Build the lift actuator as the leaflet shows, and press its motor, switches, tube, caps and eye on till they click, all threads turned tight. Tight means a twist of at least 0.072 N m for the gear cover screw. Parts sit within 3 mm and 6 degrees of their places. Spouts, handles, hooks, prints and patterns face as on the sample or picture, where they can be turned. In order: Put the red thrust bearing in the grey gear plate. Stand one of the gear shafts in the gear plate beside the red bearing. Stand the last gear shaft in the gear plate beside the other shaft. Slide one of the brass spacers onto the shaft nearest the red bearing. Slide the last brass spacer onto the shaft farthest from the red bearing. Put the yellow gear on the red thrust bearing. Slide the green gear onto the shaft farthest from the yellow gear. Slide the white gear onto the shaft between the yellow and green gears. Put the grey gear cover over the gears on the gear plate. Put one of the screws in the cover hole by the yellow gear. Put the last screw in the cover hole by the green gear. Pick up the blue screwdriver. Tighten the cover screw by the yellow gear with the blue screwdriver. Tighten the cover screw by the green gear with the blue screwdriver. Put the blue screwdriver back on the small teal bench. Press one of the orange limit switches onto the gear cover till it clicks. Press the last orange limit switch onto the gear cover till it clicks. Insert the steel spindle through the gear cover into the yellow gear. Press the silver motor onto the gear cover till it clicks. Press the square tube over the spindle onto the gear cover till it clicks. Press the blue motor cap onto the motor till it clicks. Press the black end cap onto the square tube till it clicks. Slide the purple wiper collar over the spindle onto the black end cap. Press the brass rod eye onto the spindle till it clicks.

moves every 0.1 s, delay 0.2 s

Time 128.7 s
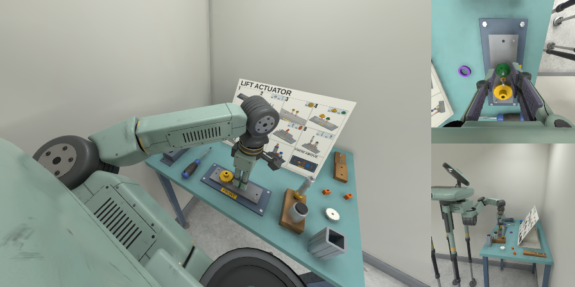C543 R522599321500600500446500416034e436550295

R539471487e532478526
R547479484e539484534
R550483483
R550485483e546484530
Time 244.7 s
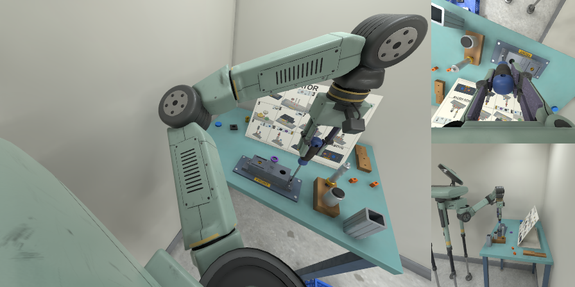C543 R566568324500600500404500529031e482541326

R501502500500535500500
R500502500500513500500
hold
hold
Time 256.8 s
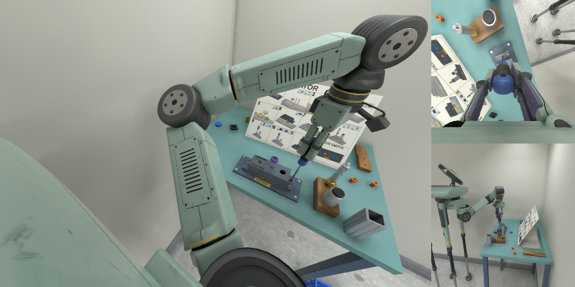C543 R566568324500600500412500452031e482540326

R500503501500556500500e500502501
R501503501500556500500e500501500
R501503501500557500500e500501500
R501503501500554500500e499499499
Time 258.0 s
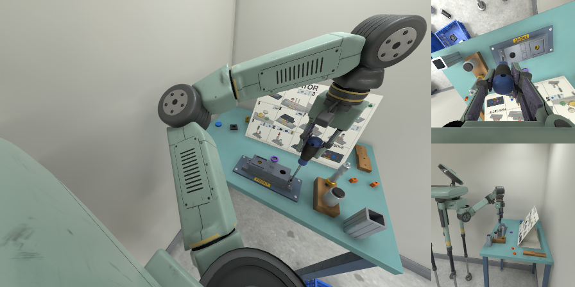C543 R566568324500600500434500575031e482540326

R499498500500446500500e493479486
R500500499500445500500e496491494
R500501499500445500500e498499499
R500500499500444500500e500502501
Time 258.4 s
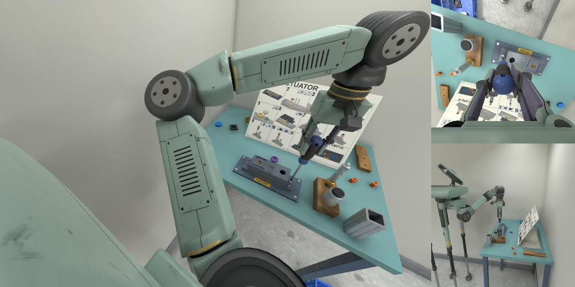C543 R566567325500600500402500520031e480532320

R500499499500444500500e500504502
R500499499500446500500e500501501
R501500500500445500500e500500500
R501500500500445500500e500499499
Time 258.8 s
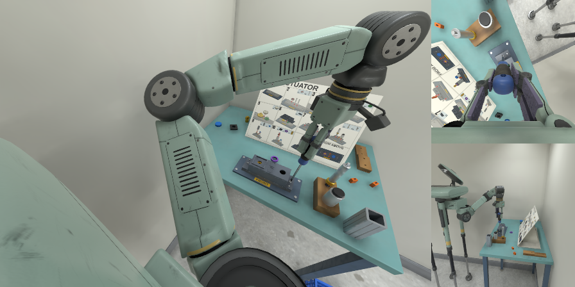C543 R566567324500600500418500443031e479532320

R501500500500445500500e500498498
R500500499500445500500e500498499
R500500500500444500500e500502502
R501500500500445500500e501503503
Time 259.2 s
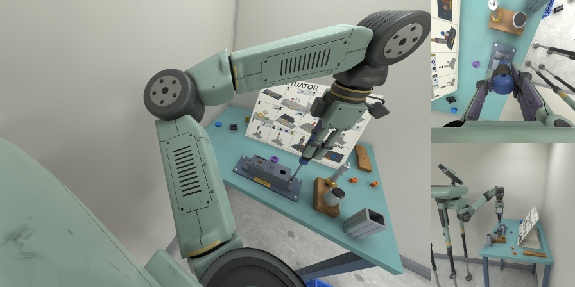C543 R566567324500600500483500401031e480531320

R501500500500444500500e501501501
R501500500500445500500e501500500
R500500501500444500500e501502501
R500500501500445500500e500498499
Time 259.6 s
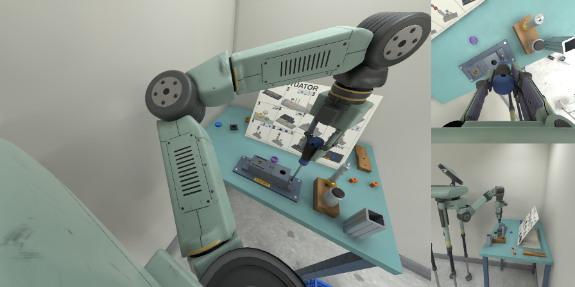C543 R567567324500600500558500419031e480532321

R500500501500445500500e500497498
R500499500500444500500e501500500
R500500500500445500500e501503502
R500500501500445500500e501501501
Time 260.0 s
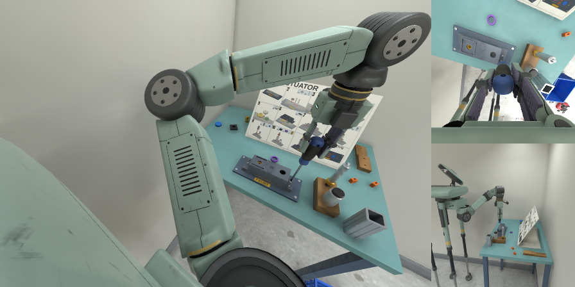C543 R567567324500600500599500485031e480531320

R500500501500445500500e500499500
R500500501500448500500e498492494
R500501500500467500500
R500502499500487500500
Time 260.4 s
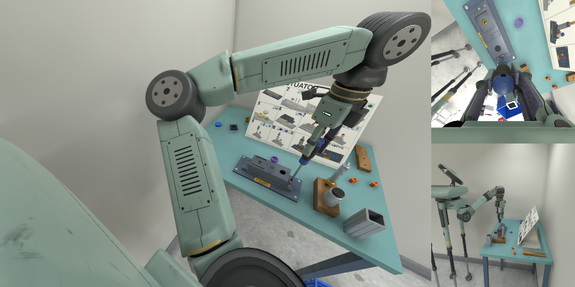C543 R567567324500600500580500560031e480532321

R500502500
hold
hold
hold
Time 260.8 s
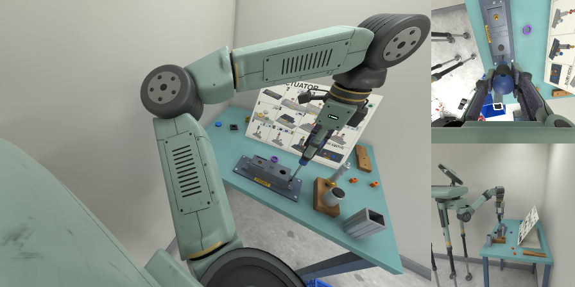C543 R567568324500600500566500575031e479529319

R500502500500505500500
R501503500500513499500
R501503499500529499500
R501503499500545500500
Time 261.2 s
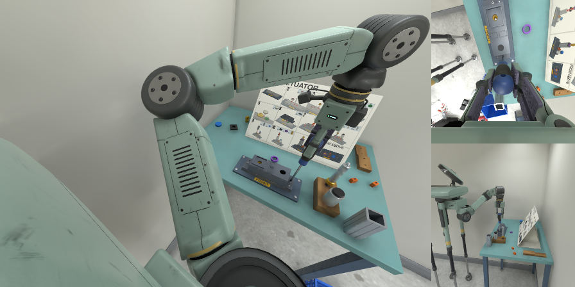C543 R567568325500600500570500572031e480530319

R501503499500555500500e508530519
R500503500499556499500e505523514
R500503500499556499500e503516509
R500503499499557499500e499507503
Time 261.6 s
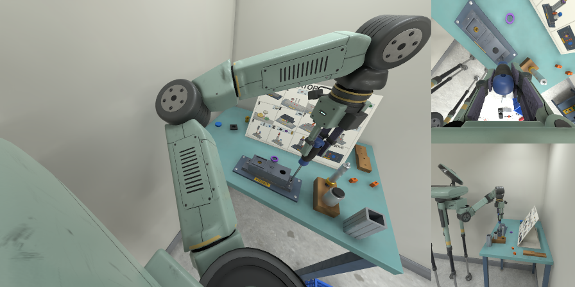C543 R567568324499600501599500516031e482537324

R500503499500556500500e498501499
R500503500499556500500e499503501
R499503500499556500500e498503501
R499503500499556500500e497500499
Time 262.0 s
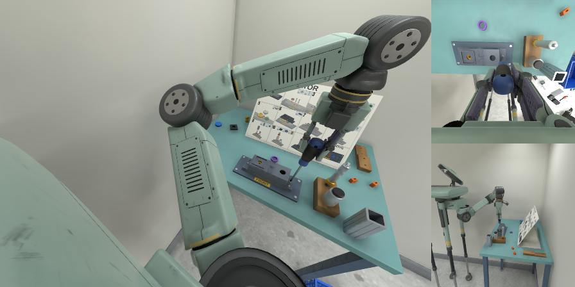C543 R567568324500600501580501440031e483540326

R499503500500557500500e498504501
R500503500500555500500e499502501
R500503500500556500500e499499499
R500503500500557500500e499503501
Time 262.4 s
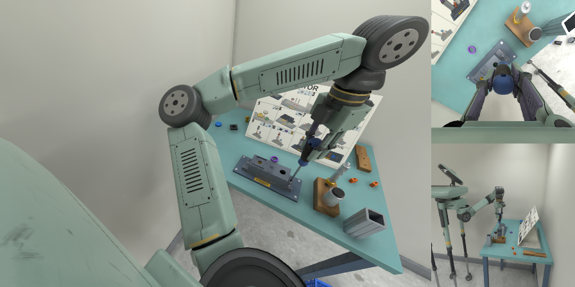C543 R566568324500600501513500401031e482541326

R500503501500556500500e499503501
R500503501499557500500e498499499
R499503501499557500500e499503501
R500503501500556500500e499503501
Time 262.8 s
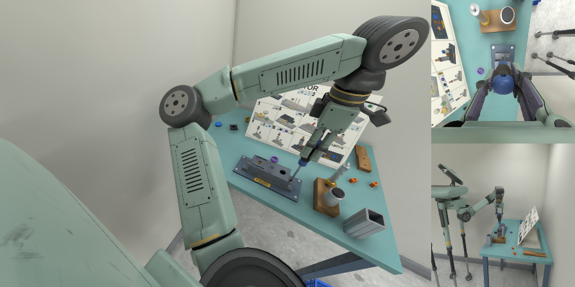C543 R566568324500600500438500422031e483541326

R500503501500556500500e499499499
R500503501500556500500e500503501
R500503501500555500500e500503501
R501503501500557500500e500500500
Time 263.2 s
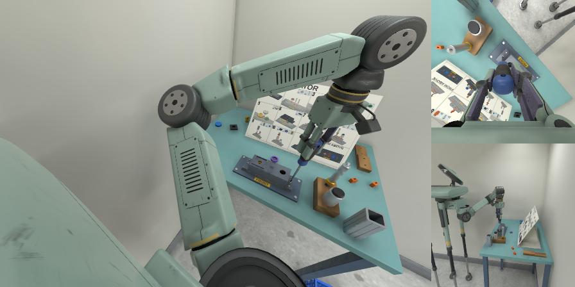C543 R566568324500600500401500489031e482540326

R501503501500557500500e500502501
R501503501500552500500e499500500
R501503501500534500500e497498498
R500503501500514499500
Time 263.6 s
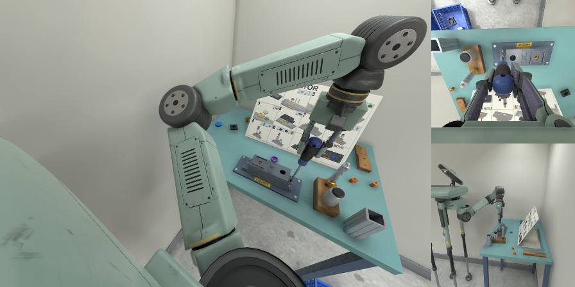C543 R566568324500600500423500564031e483541326

R500503500500503499500
hold
R501502500500499500500
R501500500500494500500
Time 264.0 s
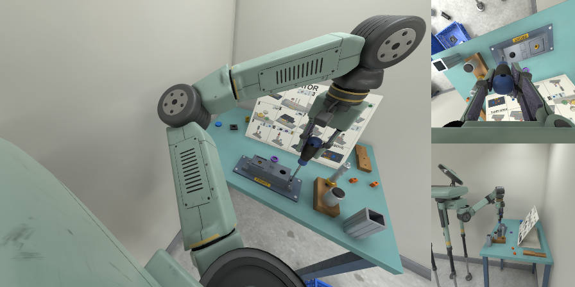C543 R566568325500600500438500578031e482540326

R500497500500486499500
R500496500500470499500
R500496499500455499500e492475484
R499499499500446500500e494481488
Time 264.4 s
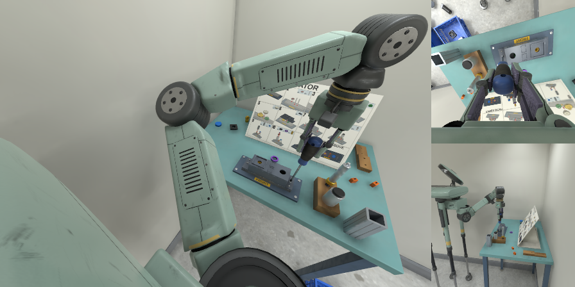C543 R566568324500600500428500569031e482539325

R499500499500445500500e497489493
R500500500500445500500e499496497
R500500500500444500500e501500500
R500500499500444500500e501503502
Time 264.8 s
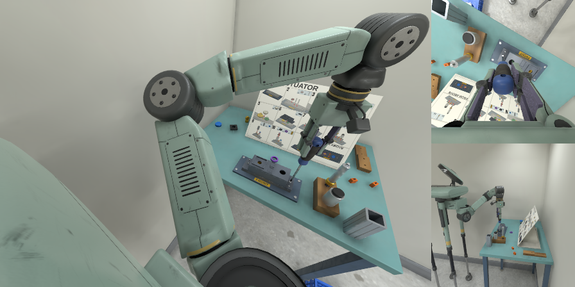C543 R566568324500600500400500501031e479532320

R501500499499445500500e501501501
R501500499499445500500e501500500
R501499500500445500500e501502502
R500500500501444500500e501503502
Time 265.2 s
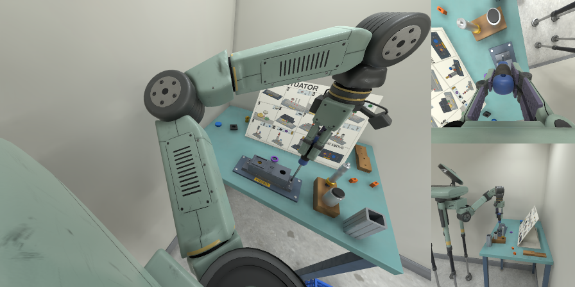C543 R566567324500600500430500429031e479532320

R500500500500444500500e499498498
R500500500500445500500e500497498
R501499500500444500500e501500501
R501500500500445500500e501501501
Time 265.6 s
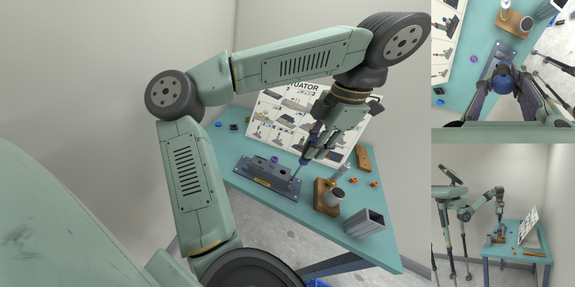C543 R566567324500600500503500400031e480532320

R501500500500445500500e500500500
R500500500500445500500e501501501
R501500500500444500500e501503503
R500500501500444500500e500498499
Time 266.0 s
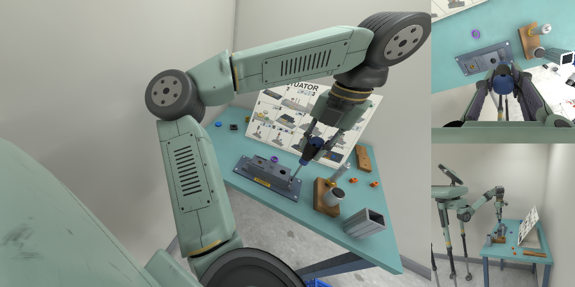C543 R567567324500600500573500431031e480532320

R500500501500444500500e500498498
R500500501500444500500e500501500
R500500500500444500500e500501501
R500499501500445500500e500499500
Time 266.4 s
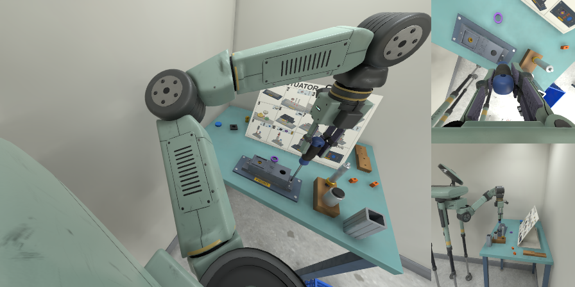C543 R567567324500600500600500505031e480531320

R500500500500448500500e499498498
R500502500500467500500e500503501
R500503500500487500500e501508505
hold
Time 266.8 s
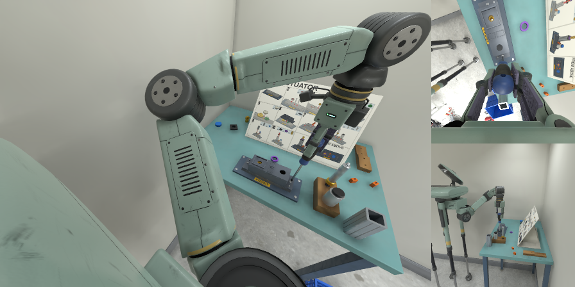C543 R567567324500600500570500571031e480531320

hold
R500501500
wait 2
R500503501500505499500
R500504501499512499500
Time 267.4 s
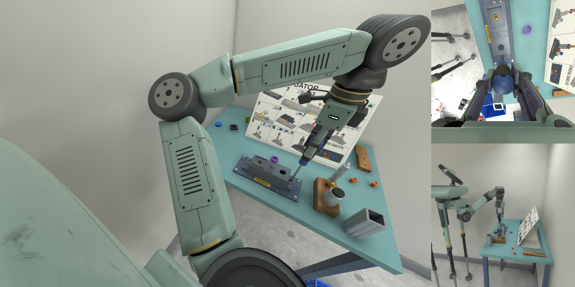C543 R567568324500600500567500575031e481533321

R500503500500526499500
R501503500500540500500
R501503499500548500500
R500503500499549500500e503513507
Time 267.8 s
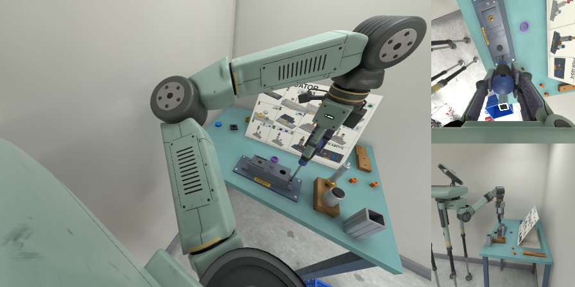C543 R567568325500600500579500561031e481536323

R500503500500550499500e497502500
R500503500500549499500e497500499
R500503499500550500500e498500500
R500503500500549500500e500504502
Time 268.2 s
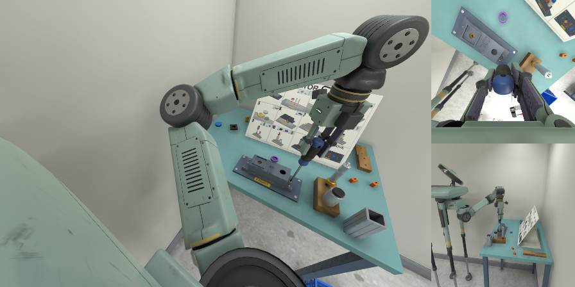C543 R567568324500600500600500498031e483540326

R500503500500549500500e499503501
R500503500499550500500e498501500
R500503500500549500500e498501500
R500503500500549500500e497500499
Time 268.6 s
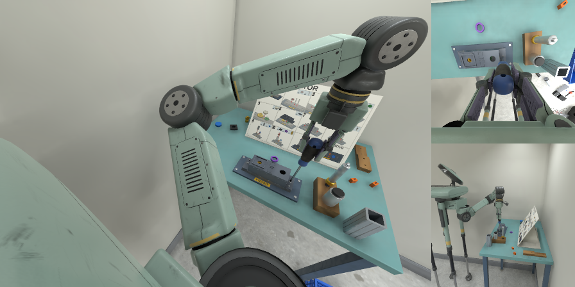C543 R567568324500600500575500434031e483541326

R500503500500549500500e500505502
R500503501499550500500e499503501
R500503501500549500500e498501500
R499503500500546500500e497500499
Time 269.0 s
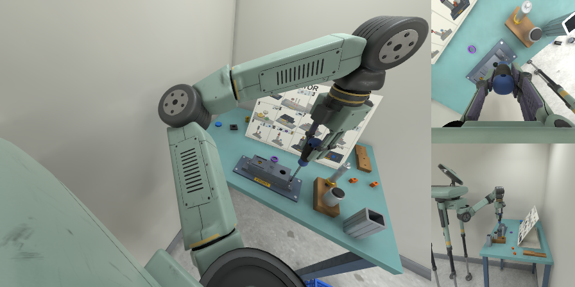C543 R566568324500600500515500401031e482541326

R500503500500529500500
R500503501499513500500
hold
R500503500
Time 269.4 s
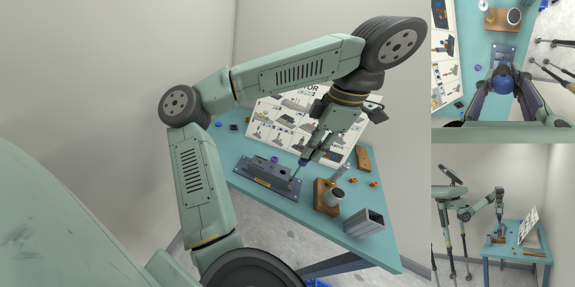C543 R566568324500600500457500410031e482541326

R500503500500501500500
R500503500500505500500
R500503500500511500500e498501500
R500503500500524500500e497497498
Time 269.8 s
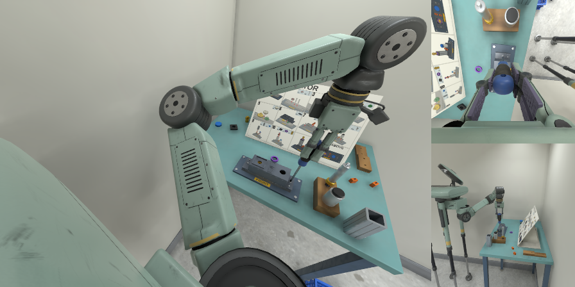C543 R566568324500600500455500411031e482541326

R500503501500537500500e498501500
R500503501500544500500e499501500
R500503501500543500500e498500499
R500500500500497500500e500500500
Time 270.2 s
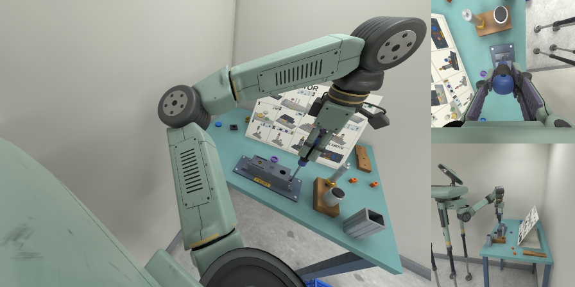C543 R566569324500600500429501429031e482541326

hold
hold
hold
hold
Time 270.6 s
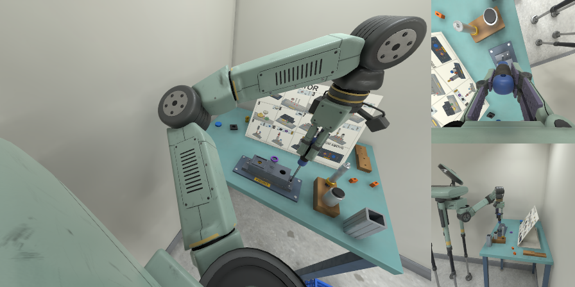C543 R566568324500600500420500440031e482541326

R500501501500506500500
R500503501500513500500e500500500
R501503501500517500500e498495497
R500503500500517500500
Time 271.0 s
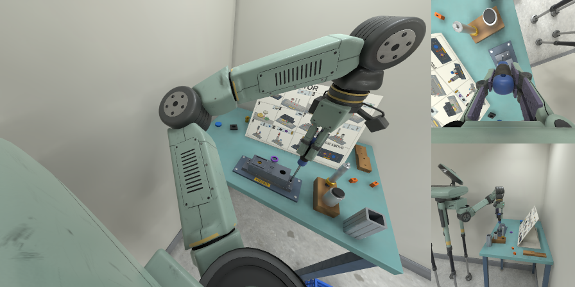C543 R566568324500600500417500444031e482541326

R500503500500511500500
hold
hold
R499497501499491499500
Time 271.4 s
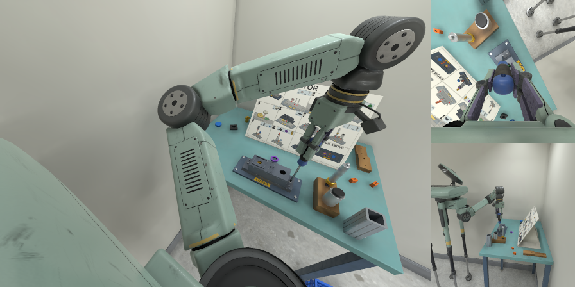C543 R566568324500600500409500460031e482541326

R496493501498479498500
R493492501497466496500
R490495500496458494500e473487482
R488498498495454493500
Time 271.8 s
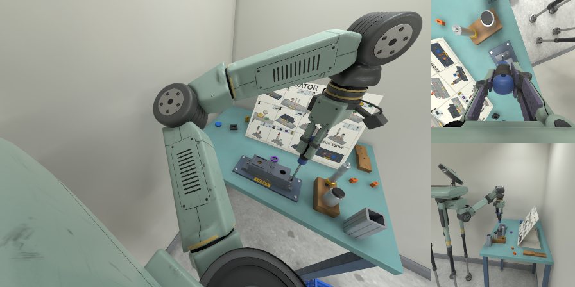C543 R565567324502600498418501442031e480539324

R488499496495453493500e469496482
R489500493497454493500e472502485
R489502489498453493500e473505486
R490503484500453493500e476506487
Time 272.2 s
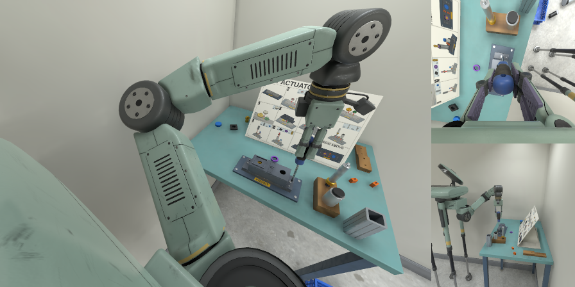C543 R560566323514599498471502404031e468535317

R493504480502452493500e482505490
R496505478503453493500e490501493
R499505477503454493500e498496496
R502505479503455493500e507491499
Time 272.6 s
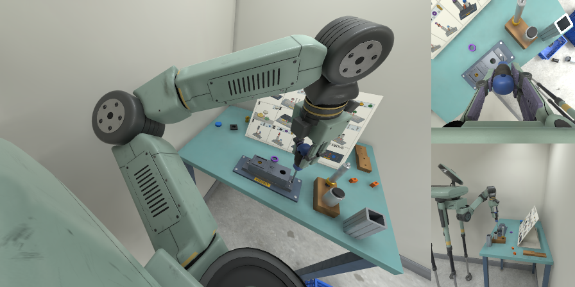C543 R557567316522597512538503408031e458537312

R505505483502462494500e515491505
R504503490501477496500e512495506
Re506499504
R499500500500498500500
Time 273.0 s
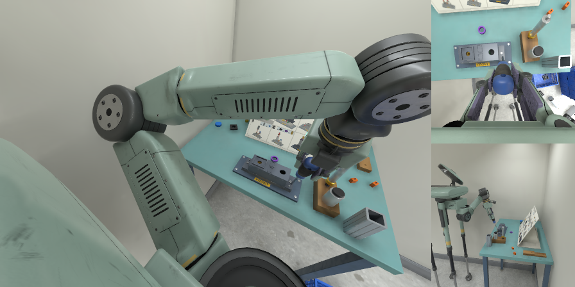C543 R558570308519594528583500444031e460534311

hold
R500500500500500500500
hold
R500503500
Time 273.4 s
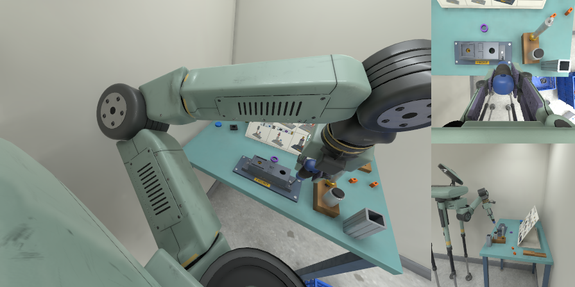C543 R558570308518594529585500447031e461534312

R500506499
R499505498499500501500
R498503496497500502500
R496504494494500503500
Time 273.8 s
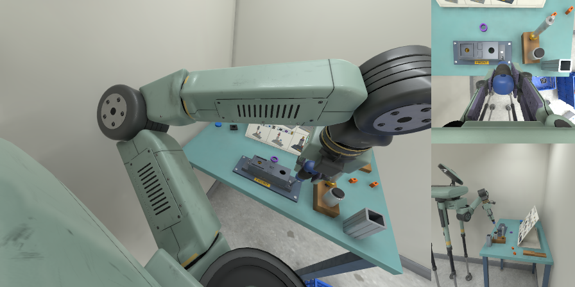C543 R558571308518594529585500447031e461535312

R495505492492500505500
R493508489489500507500
R491510487487500508500
R490512485485500509500
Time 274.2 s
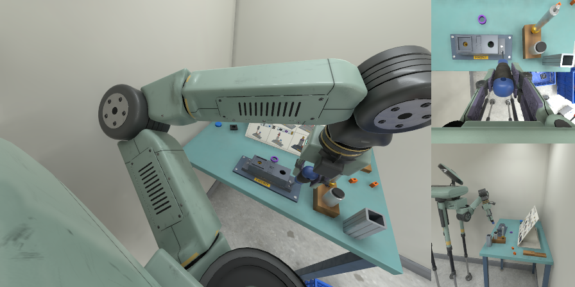C543 R556573305514596523585500447032e462535312

R491512486485500510500
R491513487485500510500
R492515488486500510500
R492516488486500509500
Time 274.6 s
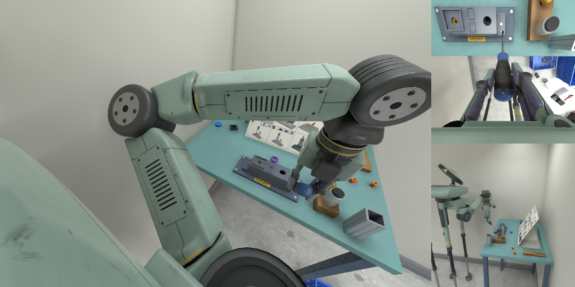C543 R552578299502600502585500447031e464536315

R493517489486500509500
R494518490486500509500
R494518491487500509500
R496515494490500507500
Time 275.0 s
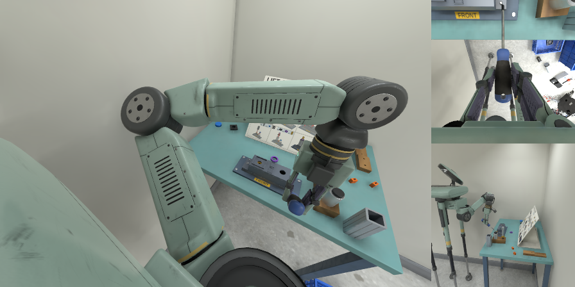C543 R549584295489598482585500447031e467539318

R497510496493500504500
R499505498
hold
hold
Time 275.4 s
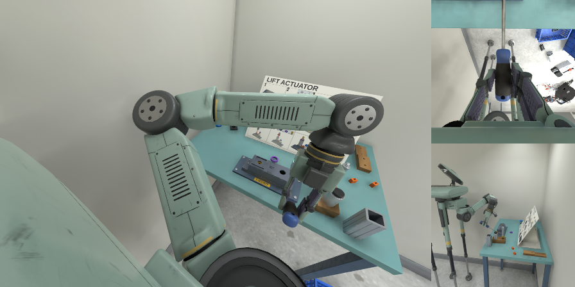C543 R547590292481594470585500447031e470542321

R500500500
R500498500499500500500
R500488500
R499476502
R495466508501500500500
